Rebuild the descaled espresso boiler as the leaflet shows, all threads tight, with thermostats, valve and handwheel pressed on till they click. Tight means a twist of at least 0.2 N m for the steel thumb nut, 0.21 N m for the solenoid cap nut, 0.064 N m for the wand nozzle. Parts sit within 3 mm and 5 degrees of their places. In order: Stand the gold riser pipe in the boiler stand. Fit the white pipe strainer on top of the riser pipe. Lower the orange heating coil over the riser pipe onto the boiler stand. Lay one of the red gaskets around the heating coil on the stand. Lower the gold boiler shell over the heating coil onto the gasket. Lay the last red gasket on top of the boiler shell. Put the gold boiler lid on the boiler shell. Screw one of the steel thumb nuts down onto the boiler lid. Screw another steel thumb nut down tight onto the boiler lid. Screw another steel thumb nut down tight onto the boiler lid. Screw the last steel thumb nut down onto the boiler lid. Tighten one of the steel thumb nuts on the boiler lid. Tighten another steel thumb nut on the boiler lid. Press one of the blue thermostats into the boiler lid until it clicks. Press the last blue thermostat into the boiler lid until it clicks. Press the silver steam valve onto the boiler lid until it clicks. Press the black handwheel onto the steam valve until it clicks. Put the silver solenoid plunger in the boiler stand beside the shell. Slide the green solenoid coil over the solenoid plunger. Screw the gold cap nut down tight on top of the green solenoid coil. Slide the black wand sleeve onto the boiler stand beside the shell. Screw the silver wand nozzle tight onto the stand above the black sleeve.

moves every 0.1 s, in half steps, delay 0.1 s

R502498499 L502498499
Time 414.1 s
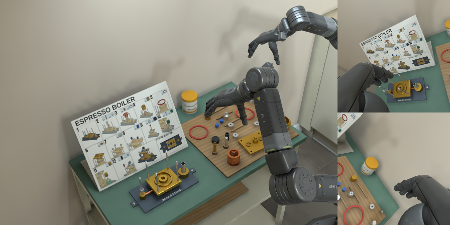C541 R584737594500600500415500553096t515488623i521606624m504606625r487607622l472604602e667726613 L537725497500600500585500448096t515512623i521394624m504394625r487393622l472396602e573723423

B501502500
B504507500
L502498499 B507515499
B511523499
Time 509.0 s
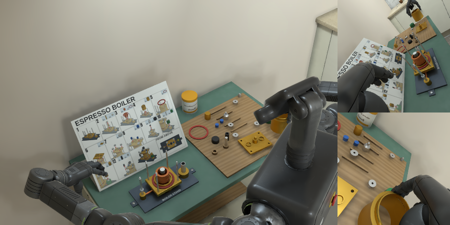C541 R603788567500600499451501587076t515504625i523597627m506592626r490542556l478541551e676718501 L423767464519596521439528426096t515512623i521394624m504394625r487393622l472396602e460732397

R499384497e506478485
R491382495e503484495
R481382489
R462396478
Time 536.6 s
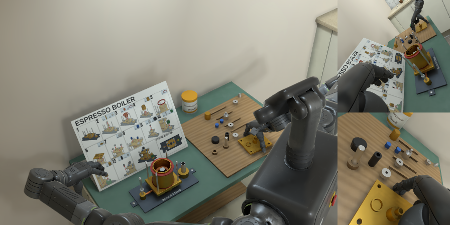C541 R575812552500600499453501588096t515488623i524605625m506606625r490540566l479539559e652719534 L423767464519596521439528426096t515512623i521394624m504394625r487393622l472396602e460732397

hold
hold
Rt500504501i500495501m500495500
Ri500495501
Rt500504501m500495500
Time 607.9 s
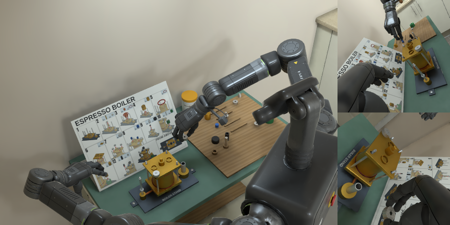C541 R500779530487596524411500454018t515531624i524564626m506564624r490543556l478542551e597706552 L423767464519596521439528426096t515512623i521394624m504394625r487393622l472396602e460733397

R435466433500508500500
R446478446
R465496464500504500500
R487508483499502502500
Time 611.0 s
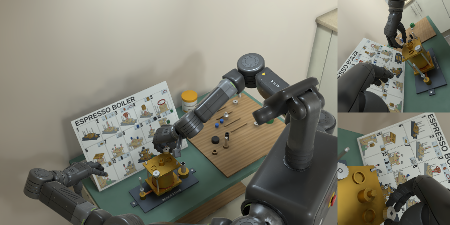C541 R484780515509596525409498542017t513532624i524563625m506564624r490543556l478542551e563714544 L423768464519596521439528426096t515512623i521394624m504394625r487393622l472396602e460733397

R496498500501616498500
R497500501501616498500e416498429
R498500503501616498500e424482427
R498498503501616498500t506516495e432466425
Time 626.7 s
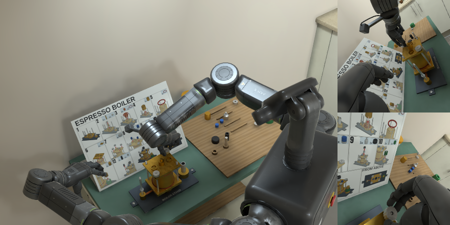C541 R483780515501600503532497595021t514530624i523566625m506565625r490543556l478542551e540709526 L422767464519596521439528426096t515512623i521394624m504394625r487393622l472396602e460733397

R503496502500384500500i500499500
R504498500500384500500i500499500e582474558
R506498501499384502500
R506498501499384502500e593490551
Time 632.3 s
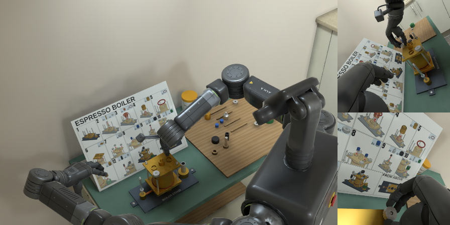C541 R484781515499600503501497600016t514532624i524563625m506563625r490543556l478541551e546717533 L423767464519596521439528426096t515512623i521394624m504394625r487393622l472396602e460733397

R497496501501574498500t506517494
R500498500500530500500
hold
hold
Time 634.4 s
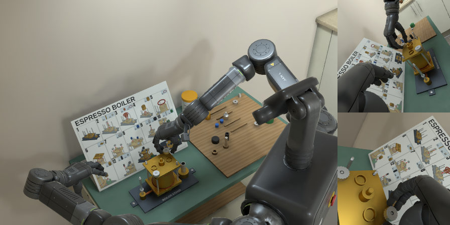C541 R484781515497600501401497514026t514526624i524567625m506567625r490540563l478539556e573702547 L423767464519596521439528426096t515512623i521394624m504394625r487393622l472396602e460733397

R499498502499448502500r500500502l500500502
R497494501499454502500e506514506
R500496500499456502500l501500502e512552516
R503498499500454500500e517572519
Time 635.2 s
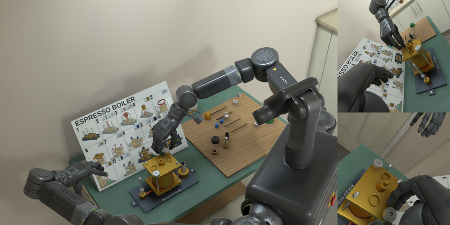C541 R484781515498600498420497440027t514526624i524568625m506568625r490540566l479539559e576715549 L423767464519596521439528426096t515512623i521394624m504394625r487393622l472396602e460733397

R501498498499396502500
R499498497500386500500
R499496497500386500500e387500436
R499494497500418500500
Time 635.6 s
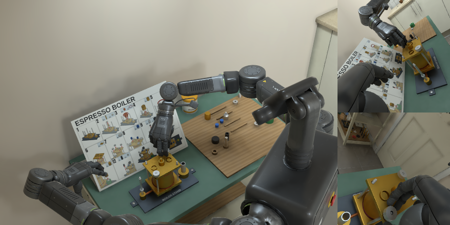C541 R484781516499600496478496403027t514526624i524568625m506568625r490540566l479539559e562727543 L423767464519596521439528426096t515512623i521394624m504394625r487393622l472396602e460733397

R501494498502464501500
hold
hold
hold
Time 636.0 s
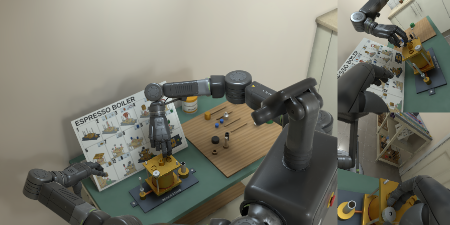C541 R483780515500600496514496401027t514526624i524568625m506568625r490540566l479539559e552726537 L422767464519596521439528426096t515512623i521394624m504394625r487393622l472396602e460733397

hold
Rt501501501m500498500
Rt501504501i500497501m500495500
R503498499500502500500t500505500m500495500
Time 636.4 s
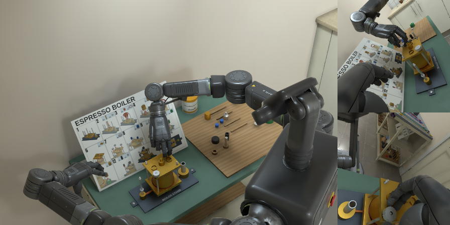C541 R483780515500600496514496401027t515526624i524568625m506567625r490540566l479539559e552726536 L422767464519596521439528426096t515512623i521394624m504394625r487393622l472396602e460733397

R503498499500504500500t500506500i500496500m500495500
R503498499500510500500t500506500i500493500m500494500
R503498499500522500500t500502499i499498499m500499499
R503500499500558500500t501508497i499496499m500497498r500500499l500500499
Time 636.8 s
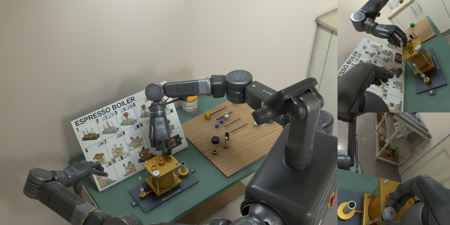C541 R483780515500600496510496401019t515530625i524564626m506562626r490540566l479539559e553726537 L422767464519596521439528426096t515512623i521394624m504394625r487393622l472396602e460733397

R503500502502592501500t502515495i498494498m500494497r500500497l500500497e589496550
R506498501500612500500t503519494i499492498m500493497
R505498498500612500500i499491497r500500497l501500497e594468542
R504498498499600502500i498490497m500492497r500500497l501501498
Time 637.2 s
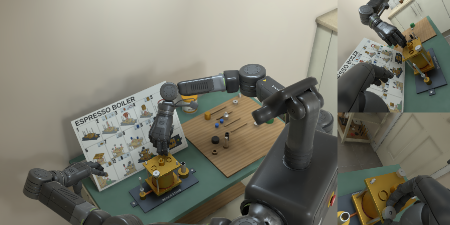C541 R483781516499600498456498410016t514532624i524564626m506562625r490540564l479539557e568725546 L422767464519596521439528426096t515512623i521394624m504394625r487393622l472396602e460733397

R502498497499582502500r500500497l501501498e546454517
R502498497500570500500t504517495i498491497r500500497l500500498
R503498495500566500500
R503498495500564500500r500501497l500500498e503456499
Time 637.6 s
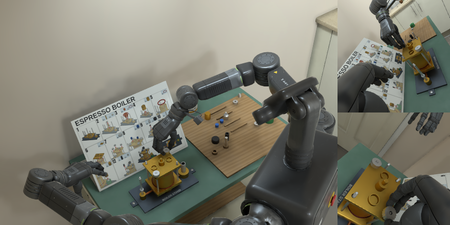C541 R484781516498600499412497453016t514532624i524563625m507561625r490540560l479540554e578717550 L423767464519596521439528426096t515512623i521394624m504394625r487393622l472396602e460733397

R503498495500562500500
R501498494500560500500
R501498494500570500500t505517494r499501498l500501499
R500498496502582501500
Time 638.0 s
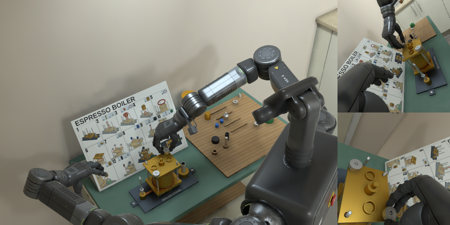C541 R484781515497600499400497495016t513532624i524563625m507561625r490541558l479540552e578711549 L423767464519596521439528426096t515512623i521394624m504394625r487393622l472396602e460733397

R498498495502590501500e444512482
R498498495502602501500r500502499l500501499
R497498494501612498500e405510460
R496498495501616498500
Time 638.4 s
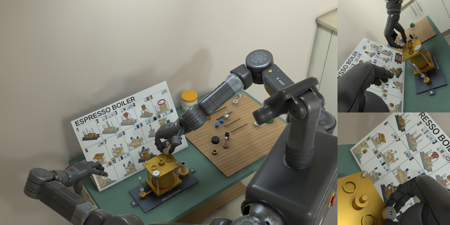C541 R484781515497600501416497554016t514532624i524563625m507561625r490542556l478541551e569714546 L423767464519596521439528426096t515512623i521394624m504394625r487393622l472396602e460733397

R496498495503616499500e400518441
R496498495503616499500t506518495m499493497e403512431
R498498496501618498500e407482424
R497498498501618498500e417470423
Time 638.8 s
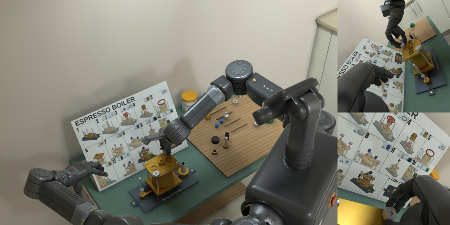C541 R484781515499600503482497598016t513531624i524562625m506561625r490543556l478542551e550717536 L423767464519596521439528426096t515512623i521394624m504394625r487393622l472396602e460733397

R496498500501604498500e435476433
R497496498501564498500
hold
R499498502
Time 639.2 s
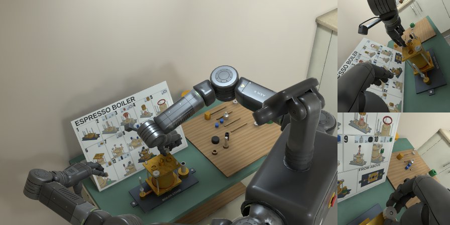C541 R484781515502600503548496588016t513532624i524563625m506562625r490543556l478542551e538712524 L423767463519596521439528426096t515512623i521394624m504394625r487393622l472396602e460733397

hold
Rt506515495
Rt503507498i500496499m500496499
R499498502500498500500t500499500i500501500m500501500
R499498502500488500500t500499500
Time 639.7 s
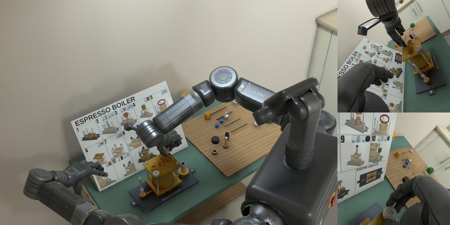C541 R484781515502600503549496587017t513532624i524564625m506562625r490543556l478542551e537712523 L423767464519596521439528426096t515512623i521394624m504394625r487393622l472396602e460733397

R499498502500474500500t500499500i500502500m500502500
R502498501500444500500t501498500i500502500m500502500
R503496499500410500500t501496500i500504500m500503500e542468540
R504496500500390500500i500502500m500503499
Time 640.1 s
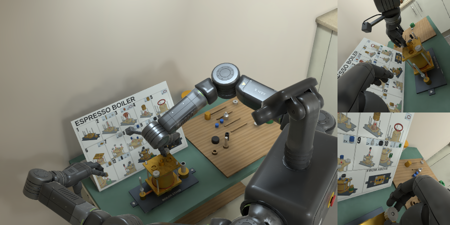C541 R483781515501600504523496597022t513529624i524566625m505566626r490543556l478542551e540711526 L422767464519596521439528426096t515512623i521394624m504394625r487393622l472396602e460733397

R504496500500386500500t500498500e571466557
R506498501500388500500t501499500i500499500r500499502l500499501
R504498500500386500500m501500500r500498506l501498505e589484558
R504498500498384499500r500498504l500498504
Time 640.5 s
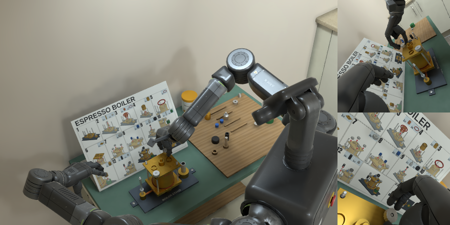C541 R483781515498600503446496584027t514527624i524568625m506568625r490542557l478541551e553704537 L422767464519596521439528426096t515512623i521394624m504394625r487393622l472396602e460733397

R503498502498386499500r500497504l501499506e589492546
R503498502499398502500r500498504
R503496502499416502500l501499504e547482515 Le499498506
R502500501497426501500l500500502e522468501
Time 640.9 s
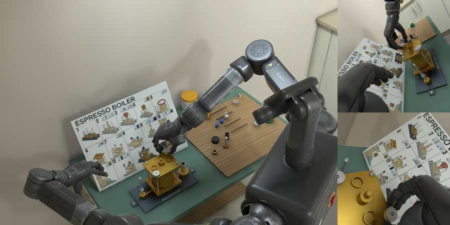C541 R484781515497600501403497523027t514526624i524567625m506568625r490539563l479540558e571702546 L423767464519596521439528426096t515512623i521394624m504394625r487393622l472396602e460733397

R499498502497434501500r500501502l500500501
R499496502499446502500e496470491
R499494502501454503500e500500500
R499496502502456501500e513540514
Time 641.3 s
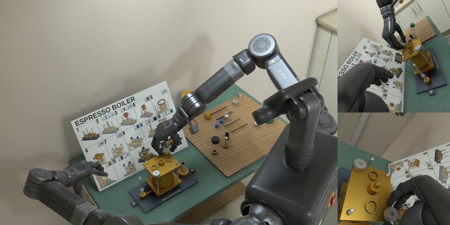C541 R484781515497600499402497479027t514526624i524567625m506568625r490540565l479539559e573696545 L422767464519596521439528426096t515512623i521394624m504394625r487393622l472396602e460733397

R502500501500456500500e516576521
R503500499500448500500e512592519
R503498499500434500500e501602510
R502496501500424500500e483600497
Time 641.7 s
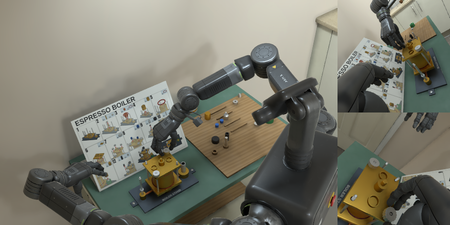C541 R484781515498600499415497448027t514526624i524567625m506568625r490540566l479539559e576708549 L423767464519596521439528426096t515512623i521394624m504394625r487393622l472396602e460733397

R502498501499412502500e459592483
R498498499499400502500
R499498497500390500500
R499496497502384501500
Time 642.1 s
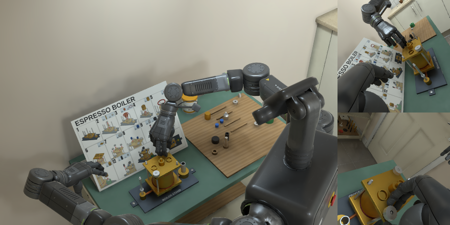C541 R484781516499600496464496407027t514526624i524567625m506568625r490540566l479539559e568726546 L423767464519596521439528426096t515512623i521394624m504394625r487393622l472396602e460733397

R500496496500408500500e406496442
R499496497500450500500
hold
hold
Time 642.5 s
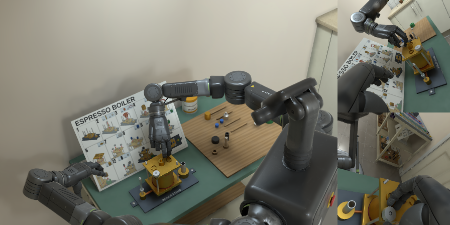C541 R483781515501600495515495401027t514526624i524567625m506568625r490540566l479539559e552726536 L422767464519596521439528426096t515512623i521394624m504394625r487393622l472396602e460733397

hold
R503498499
hold
Rt501505500i500495500m500496500
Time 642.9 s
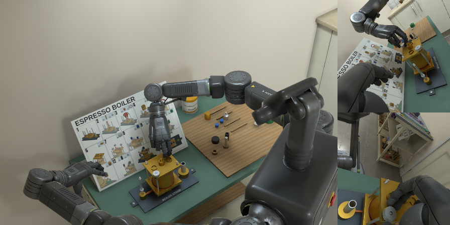C541 R483781515501600496515496401027t514526624i524567625m506568625r490540566l479539559e551726536 L423767464519596521439528426096t515512623i521394624m504394625r487393622l472396602e460733397

hold
R502498501502502501500i500494500m500496500
Rt500499500i500499500m500496500
R503498499500508500500m500496501
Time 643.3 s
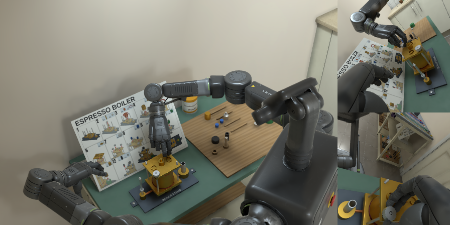C541 R483781515500600496514496401020t515529625i524564626m506564625r490540566l479539559e551726536 L422767464519596521439528426096t515512623i521394624m504394625r487393622l472396602e460733397

R503498499500514500500t500504499i499496499m500499500
R504498500500538500500t501512497i499492498m500497498r500501498l500500498
R503498502500576500500t501514497i499492498m499496497r500500497l501500497e574500544
R504498500500606500500m499495498r500500497
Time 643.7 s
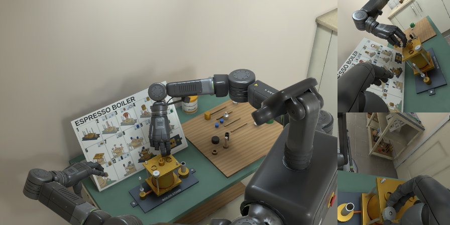C541 R483781515500600497495497400018t514530624i524562626m507563625r490541564l478539558e555727539 L422767464519596521439528426096t515512623i521394624m504394625r487393622l472396602e460733397

R504498500500616500500t503514496i498491497m499494497r500500497l501501497e603478549
R505498498499608502500t503515495i498490497m500493497r500500497e585462537
R504498498499588502500t504516495r500500497l500500498
R502498497500574500500r500500497l500500498
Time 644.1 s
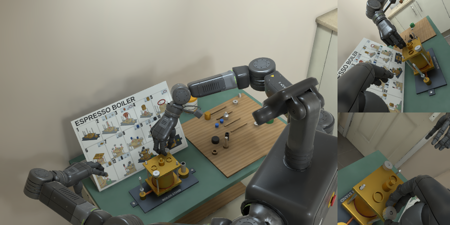C541 R484781516498600498427497432017t513531624i524563626m506563625r490540561l479540555e574722548 L423767464519596521439528426096t515512623i521394624m504394625r487393622l472396602e460733397

R502498497500570500500l500500498
R502496497502566501500e504450500
R502498497500562500500r500501498l500501498
R502498497500562500500
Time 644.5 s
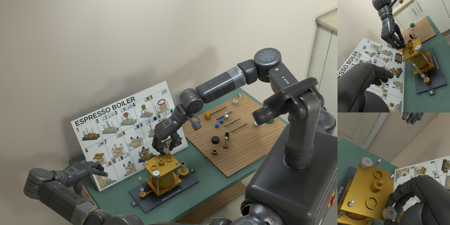C541 R484781515497600500404497473017t513531624i525562626m506563625r490540558l479540553e579714550 L423767464519596521439528426096t515512623i521394624m504394625r487393622l472396602e460733397

R502498497500568500500
R500498496500578500500t505516495r499501499l500501499e470506492
R499498497500586500500
R499498497500598500500
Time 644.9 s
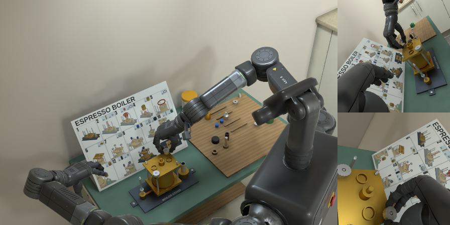C541 R484781515497600500403497522017t513531624i525562626m506563625r490541556l478542551e576712549 L423767464519596521439528426096t515512623i521394624m504394625r487393622l472396602e460733397

R499498497500608500500i498490496r500502499e413512462
R498498496502616501500
R497498498503620499500e398516444
R498498499501618498500
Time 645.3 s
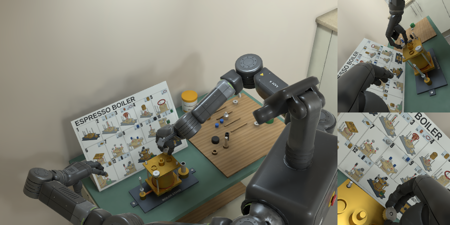C541 R484781515497600502445496583017t513530624i524561625m506562625r490543555l478542551e562714543 L423767464519596521439528426096t515512623i521394624m504394625r487393622l472396602e460732397

R499498497499618497500e408500431
R499498497499618497500e413466423
R498496499501618498500e423468424
R499496497501586498500t507517495i498492498m500494498e450490446
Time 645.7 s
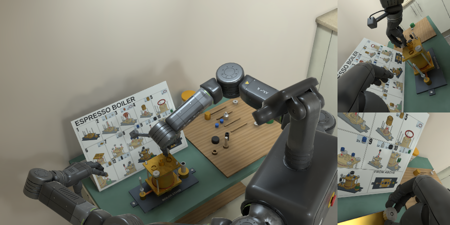C541 R483781515500600503523497597016t513530624i524561625m506562625r490543555l478542551e544714530 L423767464519596521439528426096t515512623i521394624m504394625r487393622l472396602e460733397

R501496498501544498500
hold
hold
hold
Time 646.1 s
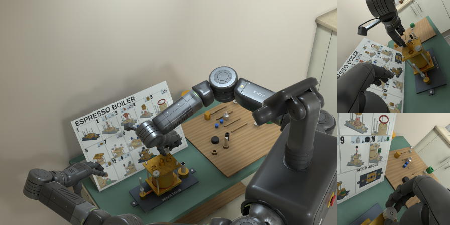C541 R483781515502600504550496586017t513531624i524562626m506563625r490543555l478542551e537713523 L422767464519596521439528426096t515512623i521394624m504394625r487393622l472396602e460733397

Rt504511497i498493498m500495498
R500498500498496499500t501502500i500498500m500499500
R500498500498484499500t500499500i500501500m500501500
R503498499498466499500t500499500i500501500m500501500
R503498499498434499500t500498500i500502500m500502500e526474526
